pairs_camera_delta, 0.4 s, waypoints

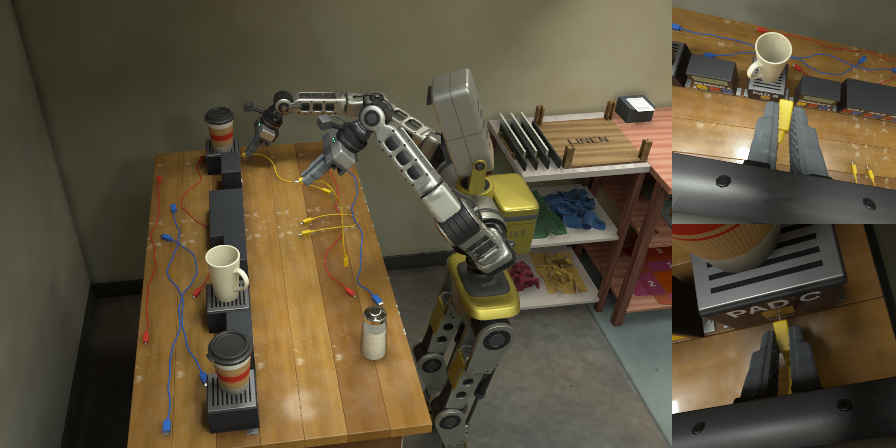R -283 -234 2363, -57 70 44, -13 -61 78, 11. L -62 -105 1624, -71 60 38, -10 -62 78, 11. Base. Camera 2411, 0 -79 -61

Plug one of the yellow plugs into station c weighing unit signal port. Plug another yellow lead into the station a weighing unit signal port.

R: position x=-10 y=+2 z=+0 rotation rx=+0.1 ry=-0.1 rz=+0.3 grip=-11 | L: position x=-27 y=+53 z=-48 rotation rx=-0.2 ry=-0.4 rz=-0.2 grip=-11 | base forward=-1 left=+0 turn_left=+0.0
